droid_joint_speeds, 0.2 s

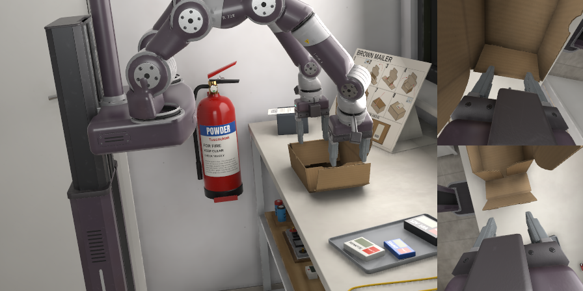R joints 9 45 26 73 31 45 -125, 516 -177 140, 0 37 -93, 100 4 1, 66. L joints -2 44 34 73 -4 30 -81, 496 180 88, 0 4 -100, -100 -5 0, 67. Torso joints 788. Base. Camera 160 -1659 676, 2 95 -30, 99 -6 -10

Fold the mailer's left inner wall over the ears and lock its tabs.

[0.00, 0.00, 0.00, 0.00, 0.00, 0.00, 0.00, 0.30, 0.00, 0.00, 0.00, 0.00, 0.00, 0.00, 0.00, 0.29, 0.000, 0.000, 0.000, 0.00]
